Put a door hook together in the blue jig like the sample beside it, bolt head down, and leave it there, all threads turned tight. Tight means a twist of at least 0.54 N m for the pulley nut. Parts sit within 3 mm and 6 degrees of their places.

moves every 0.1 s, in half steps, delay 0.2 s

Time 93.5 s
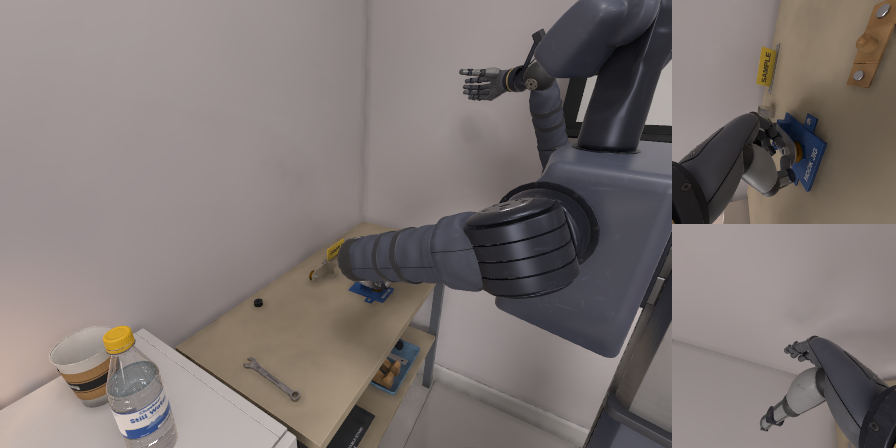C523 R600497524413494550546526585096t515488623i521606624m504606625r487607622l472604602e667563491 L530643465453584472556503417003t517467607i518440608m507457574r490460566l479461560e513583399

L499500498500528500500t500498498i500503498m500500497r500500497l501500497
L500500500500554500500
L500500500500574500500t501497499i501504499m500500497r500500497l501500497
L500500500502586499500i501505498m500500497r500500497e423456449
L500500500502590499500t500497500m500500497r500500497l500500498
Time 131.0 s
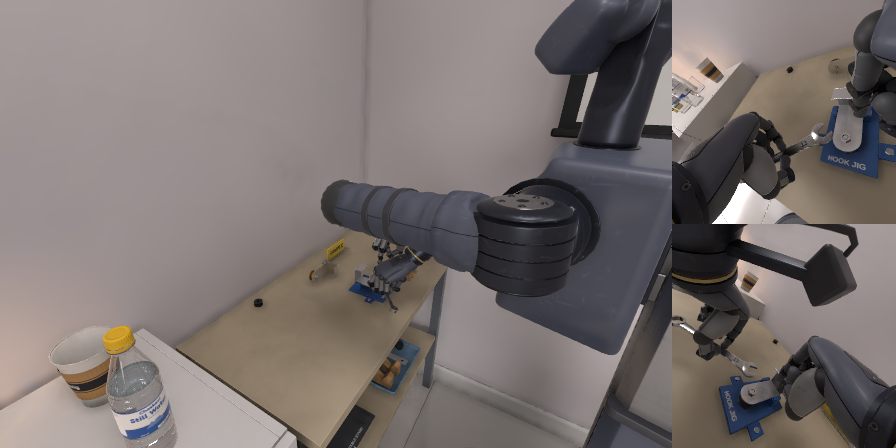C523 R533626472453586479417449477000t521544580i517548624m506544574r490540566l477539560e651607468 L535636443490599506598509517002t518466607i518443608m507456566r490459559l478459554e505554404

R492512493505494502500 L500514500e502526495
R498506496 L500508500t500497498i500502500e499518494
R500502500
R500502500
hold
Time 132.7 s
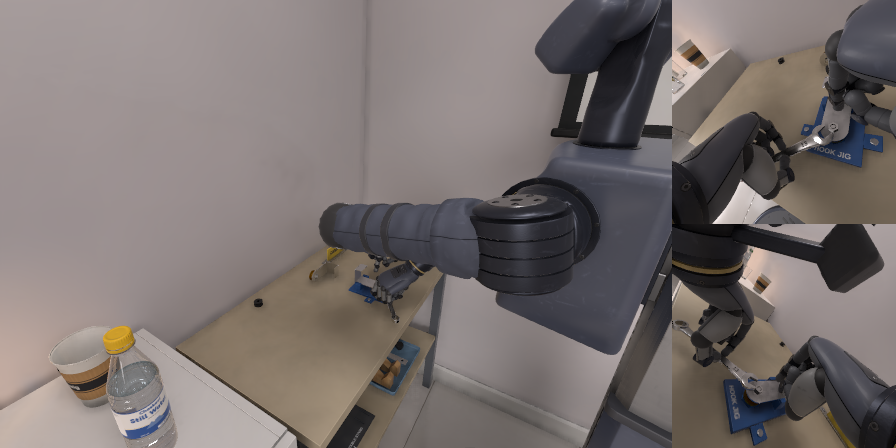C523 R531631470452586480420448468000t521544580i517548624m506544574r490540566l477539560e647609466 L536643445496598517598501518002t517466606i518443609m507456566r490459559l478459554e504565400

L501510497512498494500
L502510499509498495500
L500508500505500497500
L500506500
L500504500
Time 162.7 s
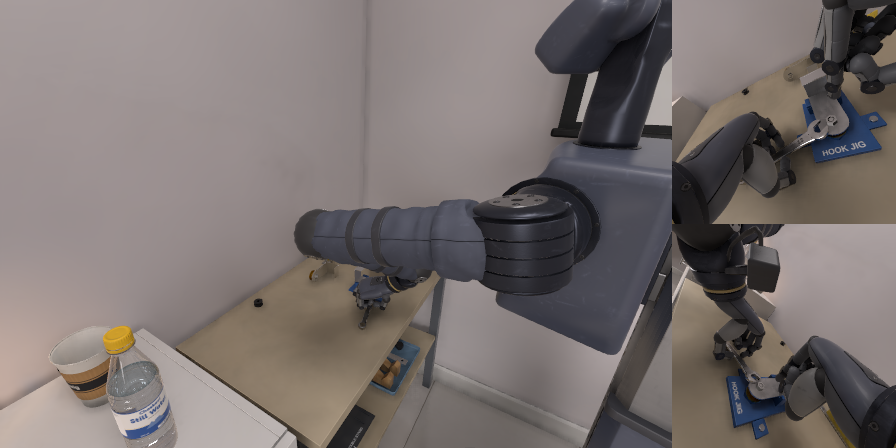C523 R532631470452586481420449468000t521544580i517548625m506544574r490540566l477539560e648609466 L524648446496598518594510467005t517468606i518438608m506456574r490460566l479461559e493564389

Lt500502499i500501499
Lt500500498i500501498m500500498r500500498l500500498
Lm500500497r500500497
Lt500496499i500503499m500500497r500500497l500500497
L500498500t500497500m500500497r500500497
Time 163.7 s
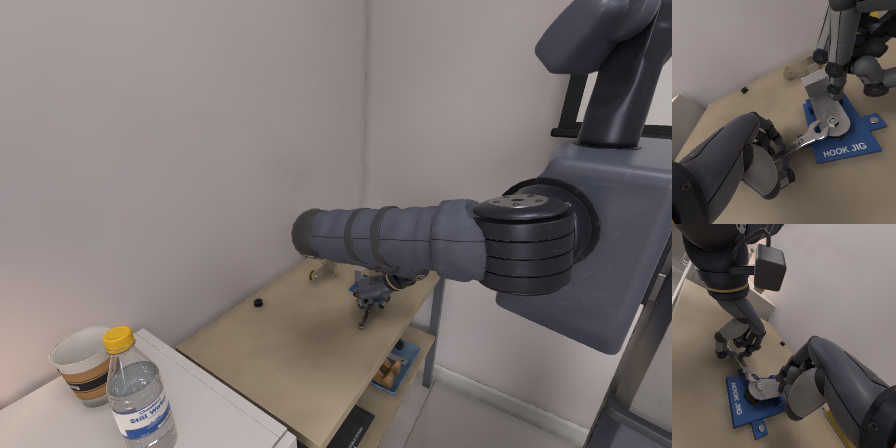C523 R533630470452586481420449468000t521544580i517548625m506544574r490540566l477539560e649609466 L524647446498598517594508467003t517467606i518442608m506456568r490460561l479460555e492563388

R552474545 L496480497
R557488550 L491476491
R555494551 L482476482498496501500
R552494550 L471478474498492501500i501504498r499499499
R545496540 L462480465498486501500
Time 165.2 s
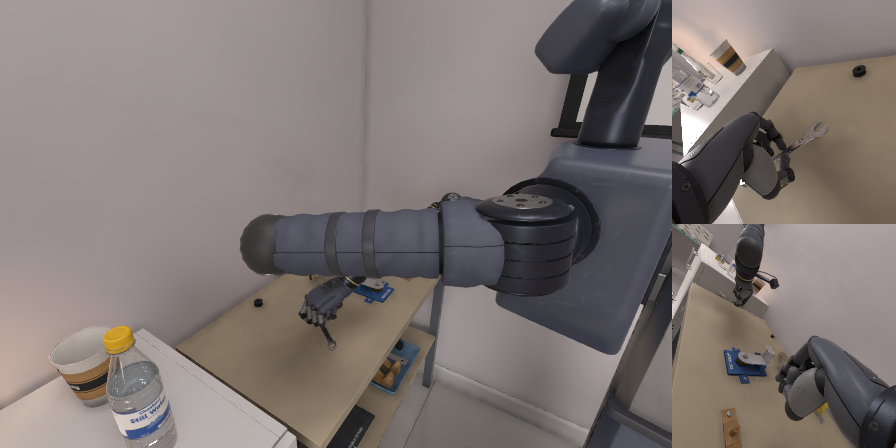C523 R555622490452586481420449468000t521544580i517548625m506544574r490540566l477539560e663601471 L487635410490600501590508542002t517466606i519442608m506456566r490458559l479459554e476555360

L424520429494456496500
L441524445497472499500
L458528461498486501500
L477528476
L490526489500498500500
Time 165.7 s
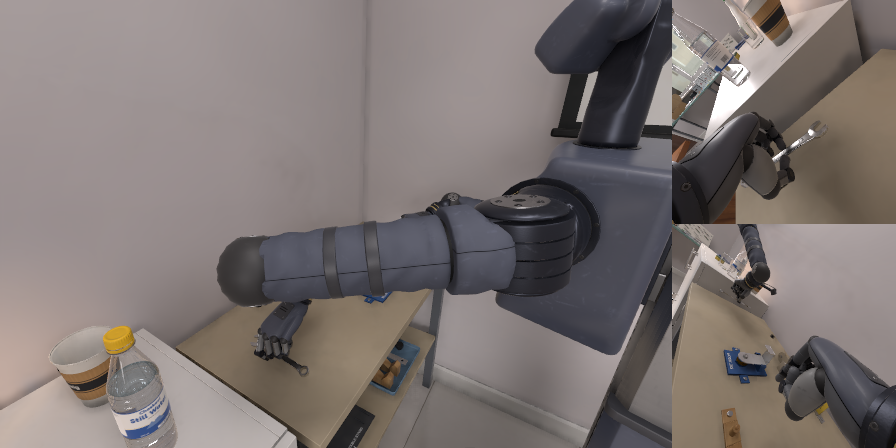C523 R555622490452586481420449468000t521544580i517548625m506544574r490540566l477539560e663601471 L467639390496600492564509577002t517466606i519442608m506456566r490458559l479459554e474556344

L499518498
L501510502
hold
L500502500
hold
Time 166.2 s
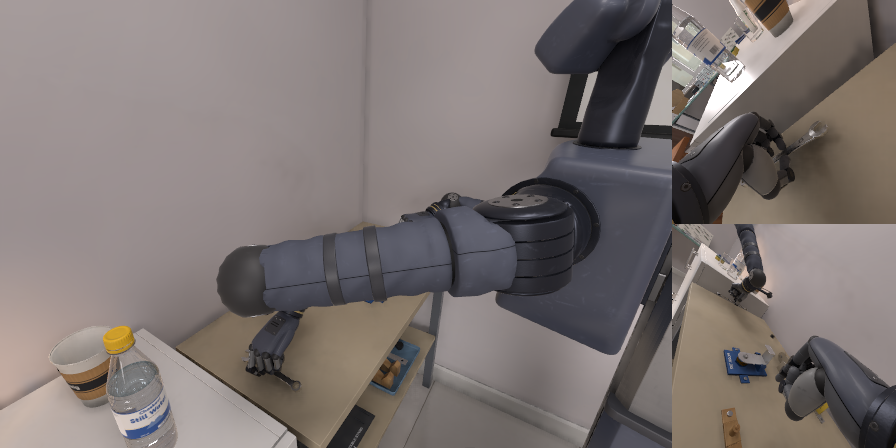C523 R555622491452586481420449468000t521544580i517548625m506544574r490540566l477539560e663601471 L462646386496600492560509579002t517466606i519442608m506456566r490458559l479459554e474559342

hold
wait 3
L502502499500502500500
L502506499502506499500
L501510497504506498500
L499510498504506498500
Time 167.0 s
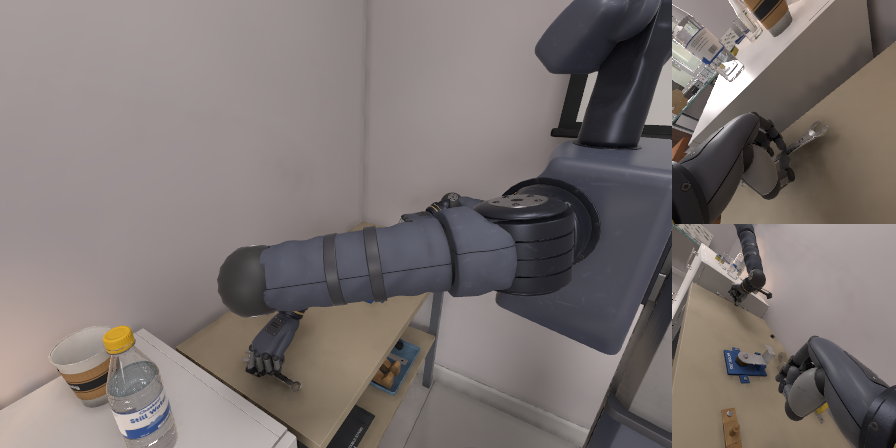C523 R555622491452586481420449468000t521544580i517548625m506544574r490540566l477539560e663601471 L462646386496600492561509579002t517466606i519442608m506456566r490458559l479459554e474559343

L499512498504506500500
L500514500504506500500
L500512500
L500508500
hold
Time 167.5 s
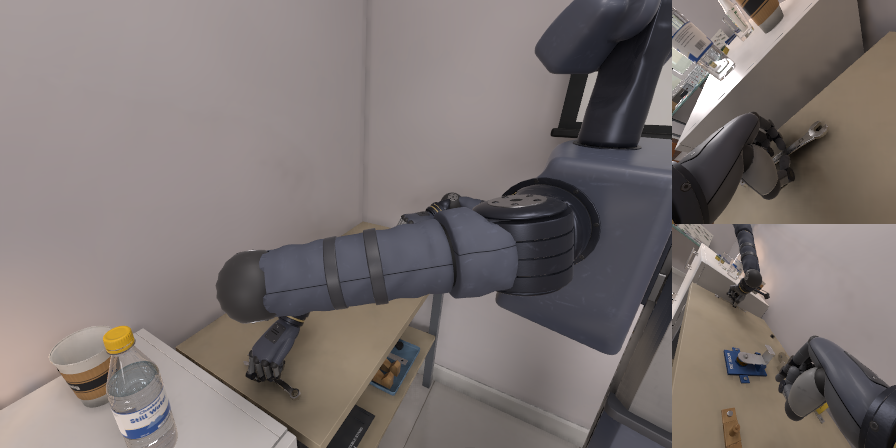C523 R555622491452586481420449468000t521544580i517548625m506544574r490540566l477539560e663601471 L462650386496600496566506575002t517466606i519442608m506456566r490458559l479459554e475560341

L502504499
hold
L500502500
hold
hold
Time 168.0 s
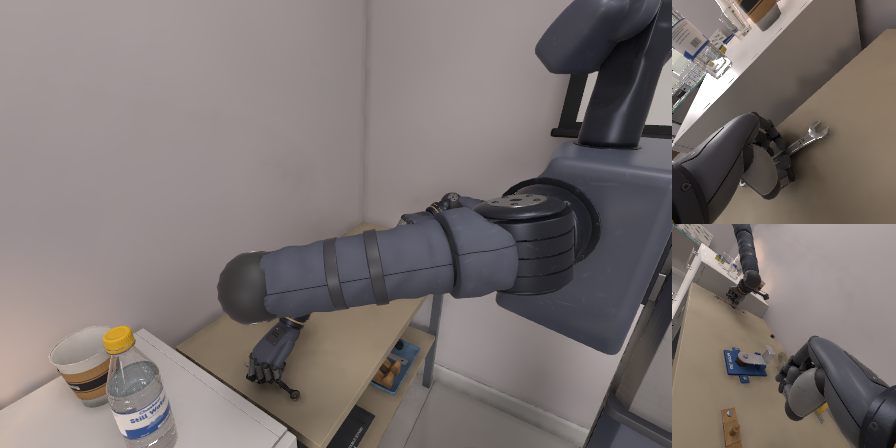C523 R555622491452586481420449468000t521544580i517548625m506544574r490540566l477539560e663601471 L463651386496600496566505575002t517466606i519443608m506456566r490458559l479459554e475560341

hold
Lt500499499i500502499
Lt499500500i500501500
Lt500502500i500498500
Lt500504501i500497500
Lt500505501i499495500
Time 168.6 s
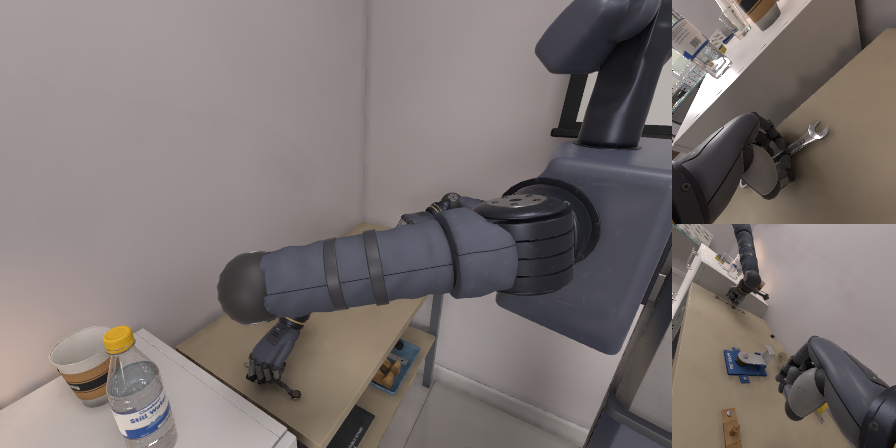C523 R555622491452586481420449468000t521544580i517548625m506544574r490540566l477539560e663601471 L462651386496600496566505575002t517467607i519443608m506456566r490458559l479459554e475560341

Lt500508500i499490500m500500503r500500502l500500502
Lt500506499i499491500m500500506
Lm500500506
Lm500500504r500500502l500500502
Lm500500502
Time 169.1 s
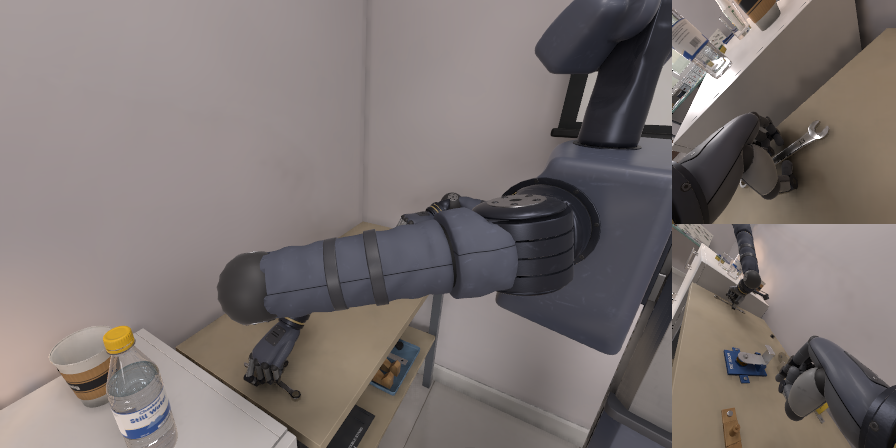C523 R555622491452586481420449468000t521544580i517548625m506544574r490540566l477539560e663601471 L462651386496600496566505575016t517475607i518432608m506457569r490458561l478459555e475560341

Lr500500502
Lm500500501r500500502l500500501
Lr500500502
Ll500501501
L500498500r500501501
L500494500r500501501l501501501
L500488500
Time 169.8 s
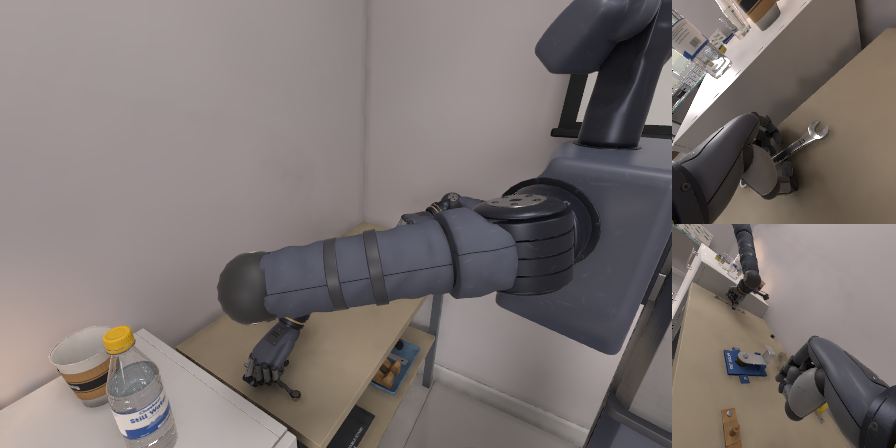C523 R555622491452586481420449468000t521544580i517548625m506544574r490540566l477539560e663601471 L462651386496600496566505575018t517476606i517430608m506457574r490459564l478460558e475560341

L500484500r500500501
L500476500r500500501l501501501
L500466500
L500462500
L502462499
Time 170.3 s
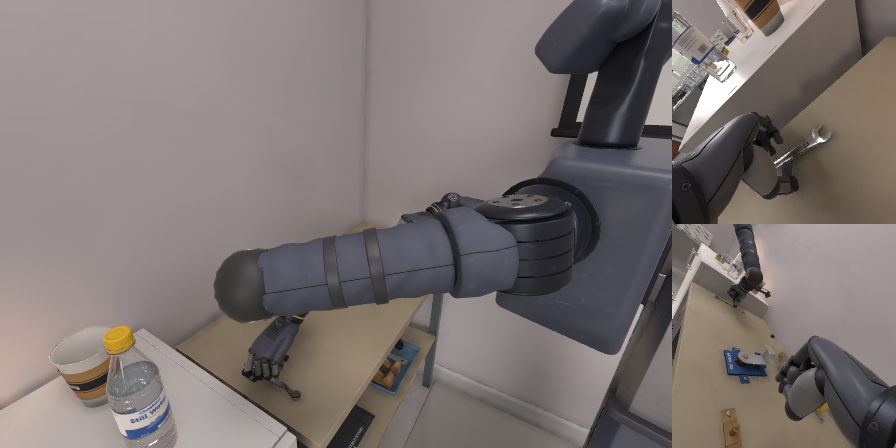C523 R555622491452586481420449468000t521544580i517548625m506544574r490540566l477539560e663601471 L462646386496600496566505575018t517476606i517430608m506457574r490459566l479461560e474559340

L500460500
L500460500
L500468500
L500480500
L500488500
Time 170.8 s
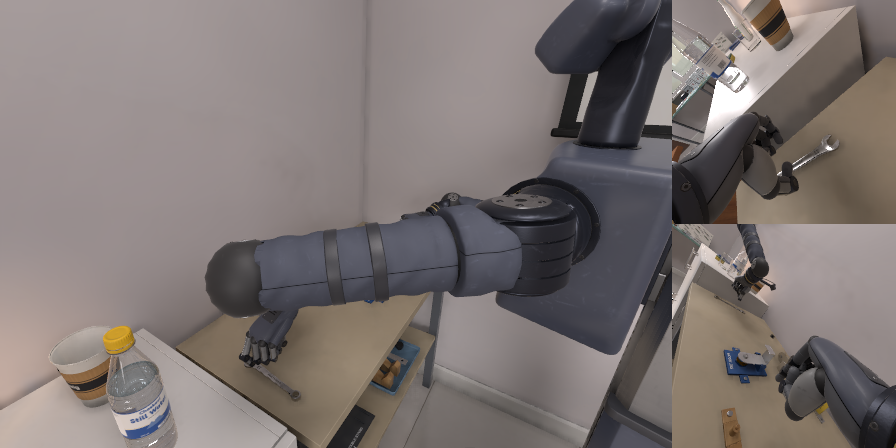C523 R555622491452586481420449468000t521544580i517548625m506544574r490540566l477539560e663601471 L462636386496600496566505575018t517476606i517430608m506457574r490460566l479461560e474554336

hold
hold
hold
hold
hold
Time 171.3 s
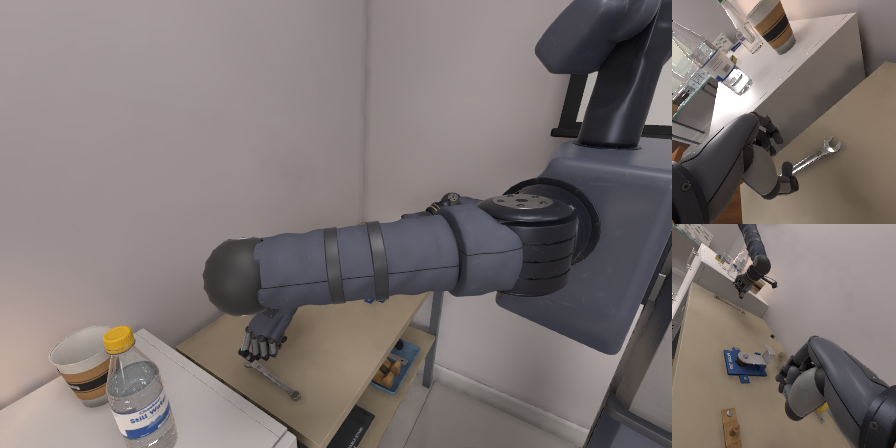C523 R555622491452586481420449468000t521544580i517548625m506544574r490540566l477539560e663601471 L462633386496600496566505575018t517476606i517430608m506457574r490460566l479461560e474552336

hold
hold
hold
hold
hold
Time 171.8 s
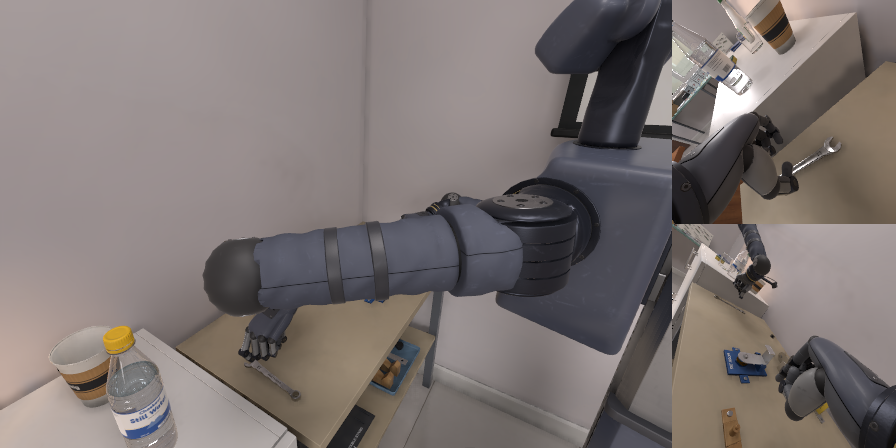C523 R555622491452586481420449468000t521544580i517548625m506544574r490540566l477539560e663601471 L462633386496600496566505575018t517476606i517430608m506457574r490460566l479461560e474552336

done
